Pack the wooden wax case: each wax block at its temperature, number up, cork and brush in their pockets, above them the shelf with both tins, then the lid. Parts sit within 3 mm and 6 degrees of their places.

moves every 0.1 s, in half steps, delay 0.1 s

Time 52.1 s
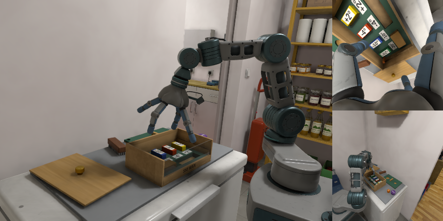C515 R504571464472596501446485417130t500425657i624500638m500574657r377500638e593496469

R457504535521472512500
R457506535521470507500
R454508536520468505500e471516502
R456508537520468502500
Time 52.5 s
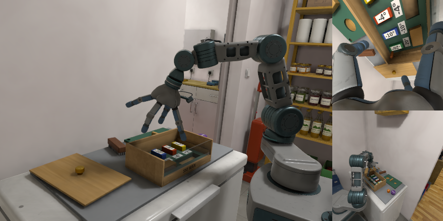C515 R494571472464593508467495406130t500425657i624500638m500574657r377500638e589497469

R458508538519468499500
R453508538516466496500
R450508538514466492500
R452506539510466490500
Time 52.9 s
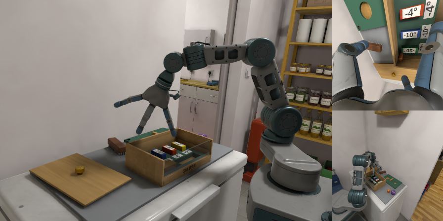C515 R485573480462592511491508401130t500425657i624500638m500574657r377500638e580501471

R450506538507466488500
R450508538506468485500
R449512540504470481500
R449518540502470480500
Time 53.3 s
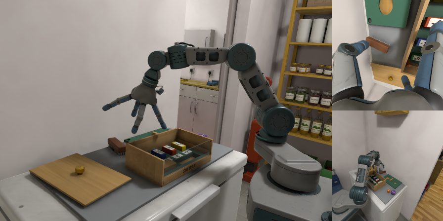C515 R475575488469595508517514402130t500425657i624500638m500574657r377500638e566506474

R448526539498470478500
R449536537497470477500
R451552534497476482500
R454564532498482487500
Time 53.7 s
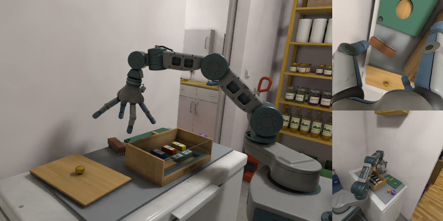C515 R464580496484599502541508409130t500425657i624500638m500574657r377500638e545517480

R466564524
R475558516500498500500
R488534509
hold
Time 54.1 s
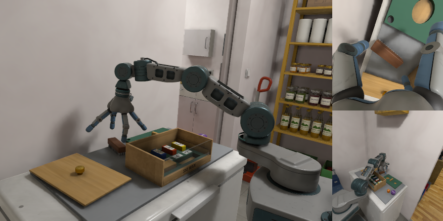C515 R457593501490600499549504413130t500425657i624500638m500574657r377500638e533528482

R500500500500500500500
hold
hold
R502516501500502500500e505510503
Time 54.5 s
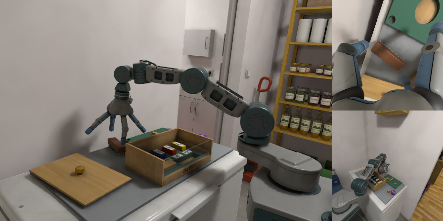C515 R456595501490599499549504413130t500425657i624500638m500574657r377500638e532529482

R502534501
R500540500
R500534500t500505500m500495500
R500522500
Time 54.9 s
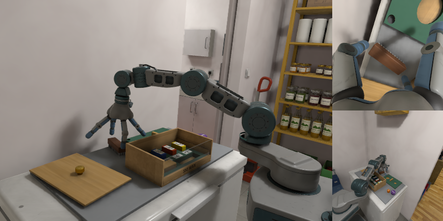C515 R456600501490600499548504412130t500425657i624500638m500574657r377500638e532532483

R502512501t500505500m500495500
R500504500t500505500m500495500
Rt500505500m500494500
Rt500501500m500498500
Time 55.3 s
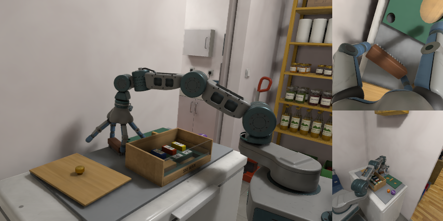C515 R456604501490600499548504412119t500431657i624500638m500569657r377500638e532532483

Rt500505501i499500501m500491501r501500501
Rt500510500i496500504m500483500r503500503
Rt500514500i493500506m500478500r506500505
R502496501i493500506r507500505
R506480497t500514500i493500506m500477499r507500505
R513458494502502501500i493500505r507500505
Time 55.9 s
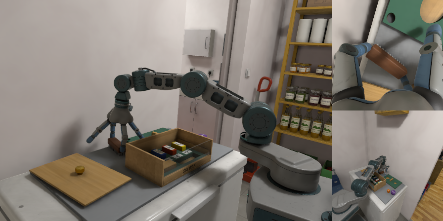C515 R456603501490600499548504412116t500432657i618500643m500568658r382500643e532532483

R519434490502506504500i493500505r507500505
R526420487503510506500r507500504
R534414485505518515500i494500504r507500504
R539416483507524520500e587440481
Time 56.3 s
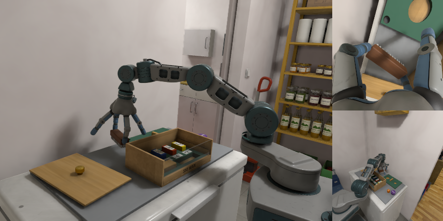C515 R460591500487599501544507411116t500433657i611500649m500568658r390500648e538524481

R549424482506528522500e597442479
R555436481503530523500i497500502r503500502
R560452476500532521500
R568462474498534520500r503500502
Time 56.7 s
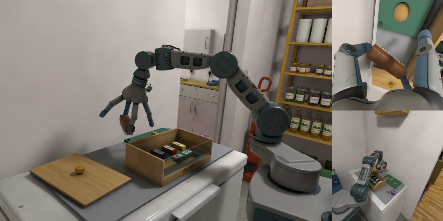C515 R469575496472596510524516404116t500433657i606500652m500568658r394500651e558511477

R572476474493534517500i500500499r503500502
R575484474490534513500i501500499r503500502
R577488475488534509500i499500500r504500502
R575490474487534506500i496500502r504500502
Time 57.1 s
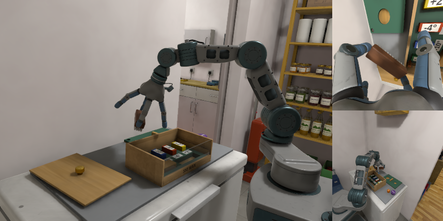C515 R484569491463592514497514401116t500433657i605500652m500568658r398500653e579502473

R574492475485534503500
R573492477483534497500i495500502r503500502
R573492477483534493500
R571492476485534489500i496500502
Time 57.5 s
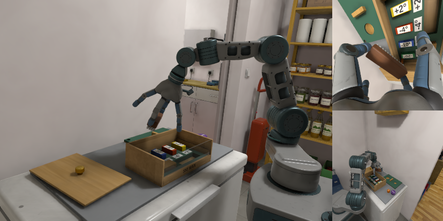C515 R500567486463592514471503404116t500433657i601500654m500568658r402500655e595497471

R571492476485534487500
R571496476487534483500
R573508477488532481500
R570522478490532478500e517502491
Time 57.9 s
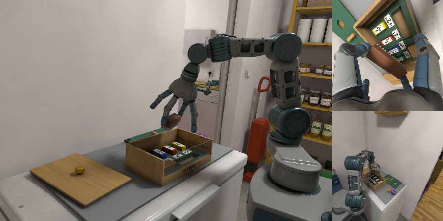C515 R516566481474596513448497415116t500433657i597500656m500568658r403500656e603494470

R560548484491532476500
R546572487492528477500
R526586494496520484500
R513584501497512489500
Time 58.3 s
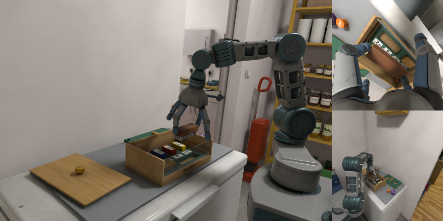C515 R529576477492599510429501429116t500433657i597500656m500568658r403500656e604495468

R508570502499506495500
R502556504
R502530501
R500510500
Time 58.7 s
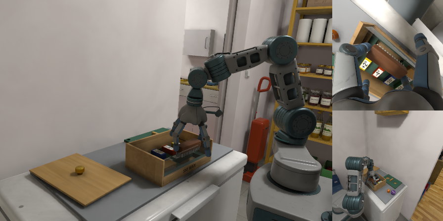C515 R531591477497600510425504434116t500433657i597500656m500568658r403500656e599498469

hold
hold
hold
R502506501
R502512501
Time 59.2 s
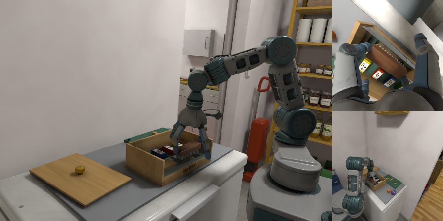C515 R531593477497600509425504434116t500433657i597500656m500568658r403500656e598498469

R502516501
R502518501500498500500
R502518501
R502516501
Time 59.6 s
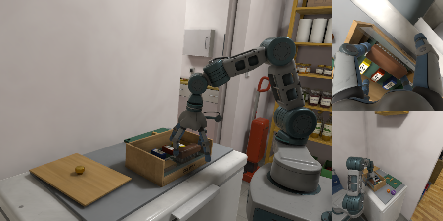C515 R531596477497600509426504433116t500433657i597500656m500568658r403500656e597498469

R500516500
R500516500
R500516500
R500516500t500511500m500483500
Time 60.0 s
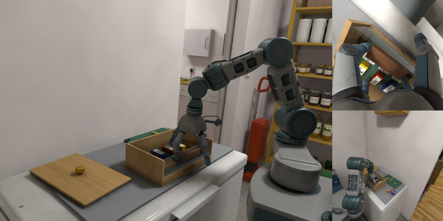C515 R531599477497600509426504433116t500433657i597500656m500568658r403500656e596499469

R500510500t500504500m500494500
Rt500499500m500501500
Rt500497500m500503500
Rt500497500m500503500
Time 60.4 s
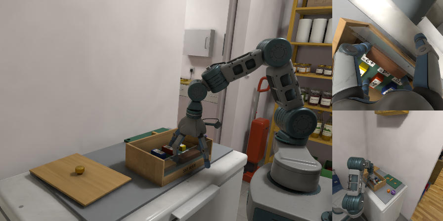C515 R531602477497600509426504433119t500431657i597500656m500569657r403500656e595499469

hold
Ri505500498r495500498
Rt500499500i515500491r485500492
Ri516500490r483500490
Ri514500491r486500491
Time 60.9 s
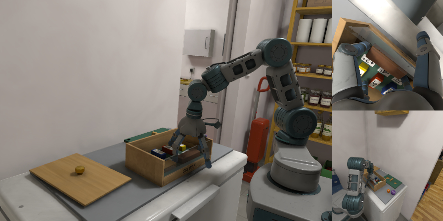C515 R531602477497600509426504433124t500429657i606500652m500571657r394500652e595499469

Ri514500490r489500491
R500498500r490500491
R499482497i507500494r492500493
R498460496i504500496
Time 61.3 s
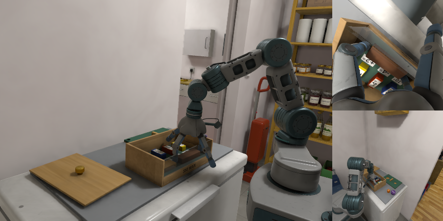C515 R531601477497600509426504433124t500428657i621500641m500571657r380500641e595499469

R498440496r498500499
R496430495r499500499e525492496
R496426495
R496432495
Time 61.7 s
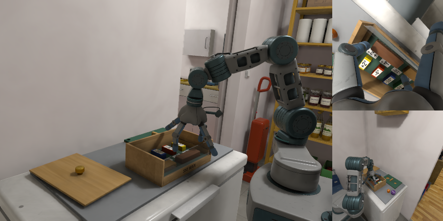C515 R531588476497600509426504433124t500428657i624500638m500572657r376500638e599497468

R497458498
R498486499
hold
hold
